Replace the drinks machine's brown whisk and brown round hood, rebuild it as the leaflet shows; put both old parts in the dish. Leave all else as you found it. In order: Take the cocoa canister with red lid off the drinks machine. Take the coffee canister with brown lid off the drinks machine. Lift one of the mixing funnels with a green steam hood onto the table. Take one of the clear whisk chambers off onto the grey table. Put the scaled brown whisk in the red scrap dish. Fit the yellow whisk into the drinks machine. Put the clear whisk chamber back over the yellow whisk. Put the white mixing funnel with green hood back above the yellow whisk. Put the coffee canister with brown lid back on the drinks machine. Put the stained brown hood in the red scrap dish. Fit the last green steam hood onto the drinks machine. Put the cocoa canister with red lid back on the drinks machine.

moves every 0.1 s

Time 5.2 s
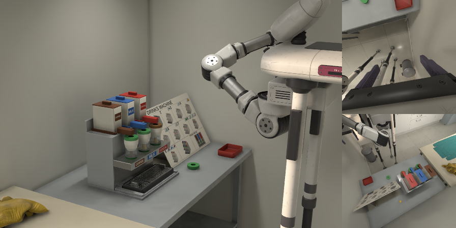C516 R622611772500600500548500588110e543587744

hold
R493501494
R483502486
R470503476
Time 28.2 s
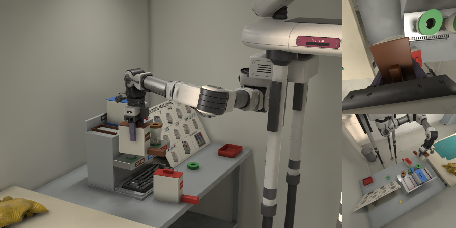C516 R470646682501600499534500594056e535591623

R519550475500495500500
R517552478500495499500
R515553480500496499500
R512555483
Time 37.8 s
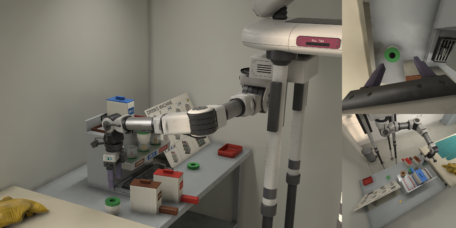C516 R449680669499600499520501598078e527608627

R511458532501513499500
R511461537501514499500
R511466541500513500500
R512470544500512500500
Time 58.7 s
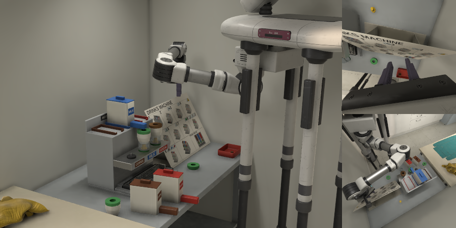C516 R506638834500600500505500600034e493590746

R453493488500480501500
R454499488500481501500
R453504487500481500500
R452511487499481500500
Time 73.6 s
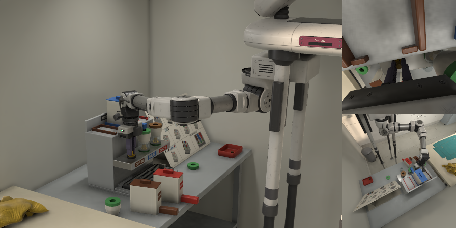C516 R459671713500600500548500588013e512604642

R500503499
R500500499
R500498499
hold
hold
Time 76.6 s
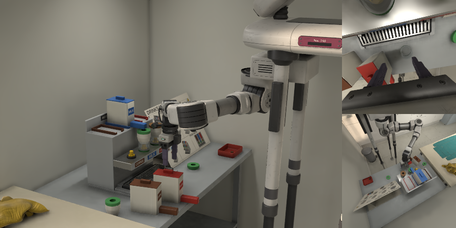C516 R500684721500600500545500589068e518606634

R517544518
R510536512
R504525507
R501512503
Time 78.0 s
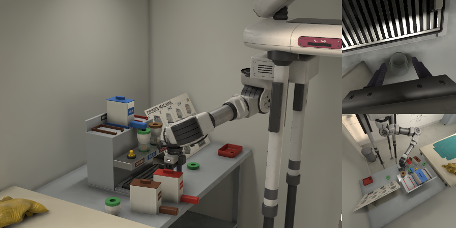C516 R504707725500600501545499589068e515622640

hold
hold
hold
hold
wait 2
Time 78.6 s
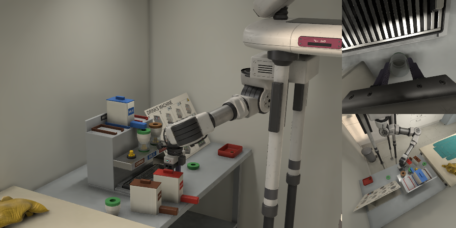C516 R504707725500600501545499589047e515622640

R500488500
R500477500
R499471499
R500474499
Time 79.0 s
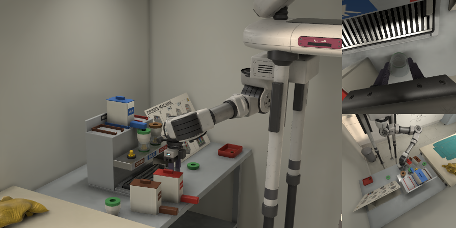C516 R504699725500600501545499589047e515618639

R499483500
hold
hold
hold
hold
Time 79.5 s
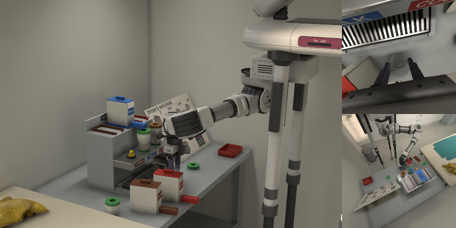C516 R504696725500600501545499589047e515615639

R496489496
R491477491e507488491
R484465484e511479487
R478459480e513476484
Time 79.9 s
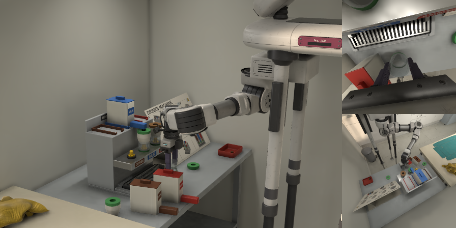C516 R500686721500600501545499589047e517611636

R471456477
R467457477499501499500
R462460478499502500500
R458463481
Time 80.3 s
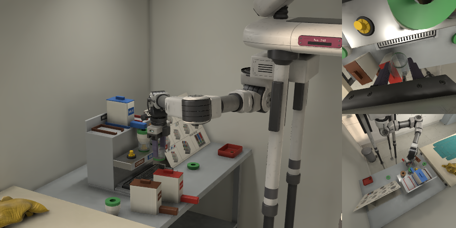C516 R488671713501600500546500589047e522600631

R454469487500501500500
R451474494500501500500
R450483503
R453491509
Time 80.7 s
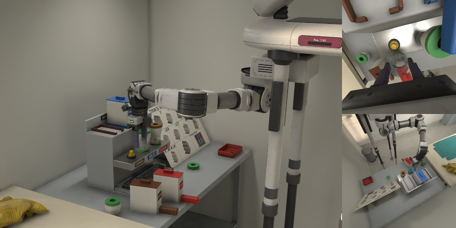C516 R469660710501600500548499588047e518596635

R467502511
R481510509499500500500
R493517505
R498518502
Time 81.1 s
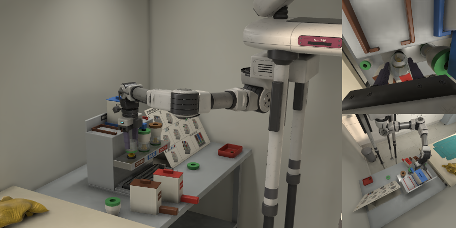C516 R460664713501600500548500588047e512598642

R500513500
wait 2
R500500500
hold
R500501500
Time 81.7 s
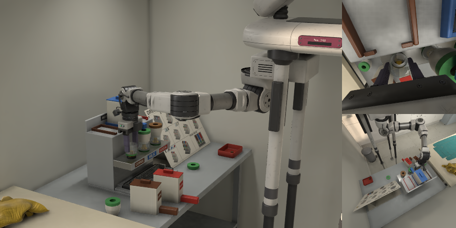C516 R460666713501600500548500588047e512599642

R500503500501501501500
R500506500
R500507500
R500509501
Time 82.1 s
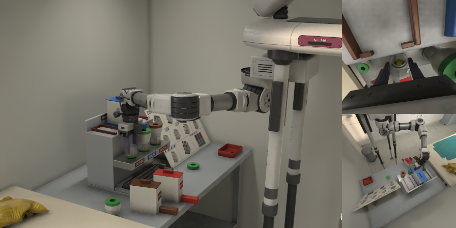C516 R460668713500600501548500588047e513600641

R500511501
R500512500
R500513500
R500516500e499511501
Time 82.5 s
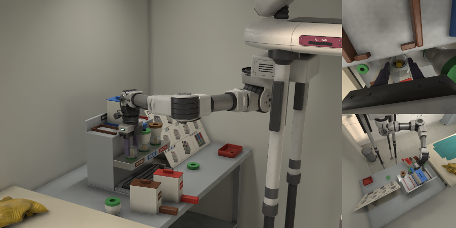C516 R460670713499600501548500588047e512601641

R500519500
R500521500
hold
R500516500
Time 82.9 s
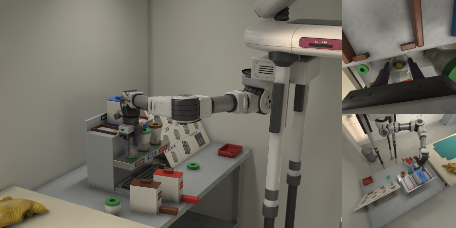C516 R459670713499600501548500588047e512603641

R500509500
R500504500
R500499500
R500497500
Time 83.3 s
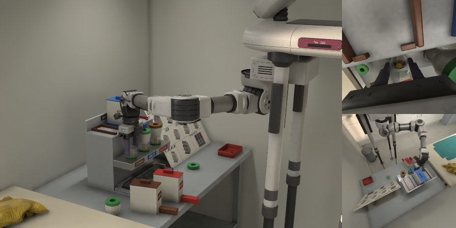C516 R460670713499600501548500587047e513602641

hold
hold
hold
R500500500500500500500
hold
hold
hold
R500500500500500500521
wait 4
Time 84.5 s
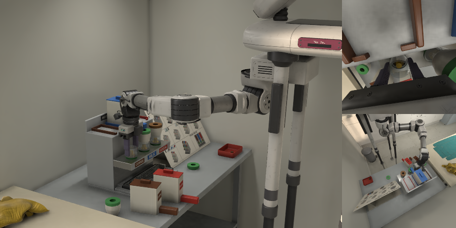C516 R460670713499600501548500587047e513602641

hold
hold
hold
hold
hold
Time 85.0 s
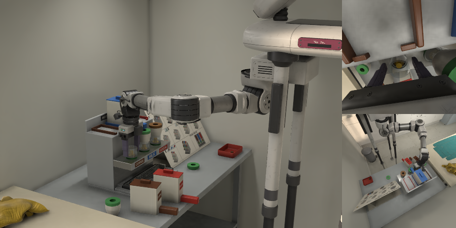C516 R459670713499600501548500587068e513602641

R500496500
R500485500500500499500
R500476497
R499472490
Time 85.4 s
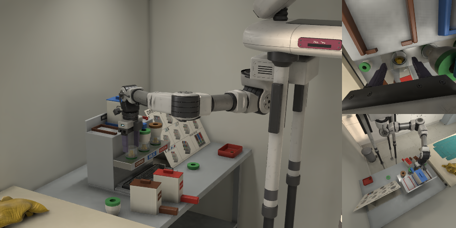C516 R460664713500600501548500587068e513600641

R497476480500499500500
R494481467500498500500
R493490457500495499510
R491500450500493499500
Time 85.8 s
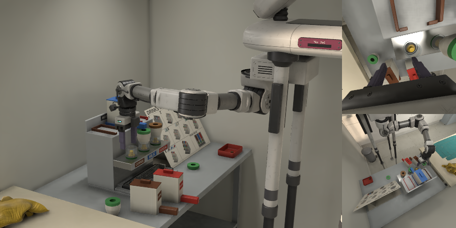C516 R458657701500600501546500589068e519596635

R489511449500490500500
R488522451500488500500
R488530455499488500500
R488535460499488500500
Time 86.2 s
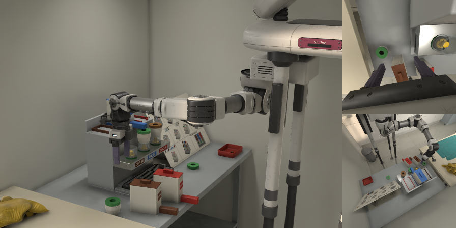C516 R453666680500600501530499595078e526600628

R488539464499489500500
R488542467500490500500
R488545471500493500500
R489546475
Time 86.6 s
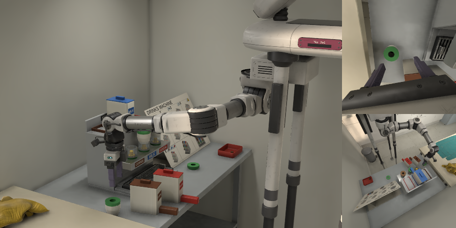C516 R449683667501600501518499598078e527608626

R491543480
R493533486
R495522492
R498510496
